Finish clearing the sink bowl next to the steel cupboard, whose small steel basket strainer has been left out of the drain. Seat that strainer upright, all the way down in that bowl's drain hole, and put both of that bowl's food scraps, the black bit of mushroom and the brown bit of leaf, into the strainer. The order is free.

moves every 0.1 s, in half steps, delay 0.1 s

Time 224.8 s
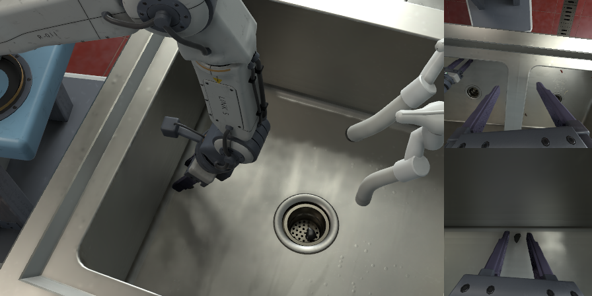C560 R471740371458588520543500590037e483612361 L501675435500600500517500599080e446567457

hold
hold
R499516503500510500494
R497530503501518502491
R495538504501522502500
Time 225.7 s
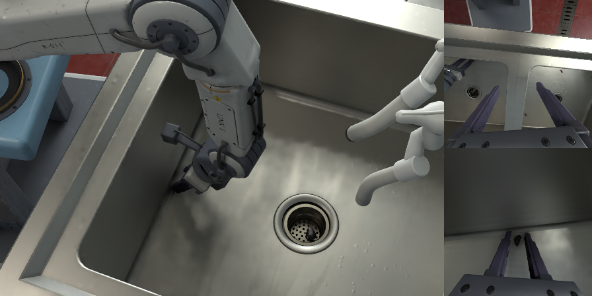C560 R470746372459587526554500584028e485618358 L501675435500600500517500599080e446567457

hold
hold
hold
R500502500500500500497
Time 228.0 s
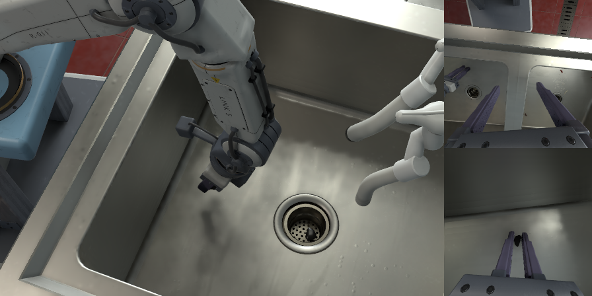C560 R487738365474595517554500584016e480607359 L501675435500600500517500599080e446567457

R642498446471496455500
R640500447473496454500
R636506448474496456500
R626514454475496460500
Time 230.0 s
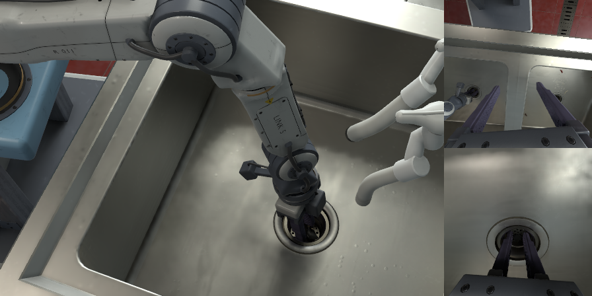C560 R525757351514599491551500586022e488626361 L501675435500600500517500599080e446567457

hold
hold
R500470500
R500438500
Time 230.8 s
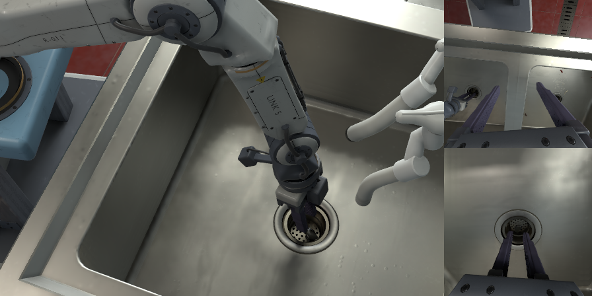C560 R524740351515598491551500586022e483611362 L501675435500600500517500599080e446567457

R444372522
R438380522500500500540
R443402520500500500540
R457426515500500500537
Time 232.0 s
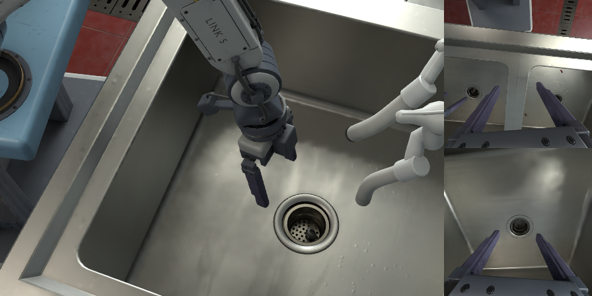C560 R511715356515598491551500586080e467588366 L501675435500600500517500599080e446567457

hold
hold
hold
hold
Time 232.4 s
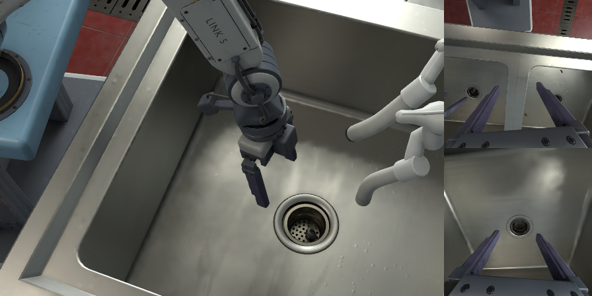C560 R511715356515598491551500586080e467588366 L501675435500600500517500599080e446567457

done
